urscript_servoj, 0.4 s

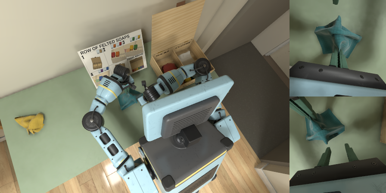R joints 137 15 -94 113 94 -85 93, 420 3 933, 17 1 -99, 9 -100 0, 45. L joints 125 17 -91 76 -73 98 65, 532 72 900, -27 -2 -96, -9 100 1, 4. Torso joints 343. Base. Camera 225 214 1868, 22 -23 -95, -48 -87 10
servoj([2.3888, 0.2548, -1.6354, 1.9682, 1.6419, -1.4858, 1.6200]) # right
rq_move(150) # right
servoj([2.1830, 0.3016, -1.5929, 1.3222, -1.2710, 1.7075, 1.1278]) # left
rq_move(247) # left
set_torso([0.343])
set_base([0.000, 0.000, 0.0000])

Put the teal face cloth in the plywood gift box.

servoj([2.4097, 0.1617, -1.6711, 1.9361, 1.4857, -1.4631, 1.7050]) # right
rq_move(171) # right
